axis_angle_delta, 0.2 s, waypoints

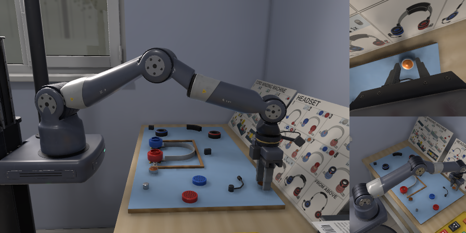R 700 -175 36, 0 0 -100, 0 -100 0, 42. Base. Camera 396 -834 409, 6 97 -25, 100 -6 1

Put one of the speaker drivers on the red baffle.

position: 0.0 0.0 0.0; rotation: -0.90 -0.42 0.07 0.3; gripper: 2.0
base: 0.0 0.1 0.0
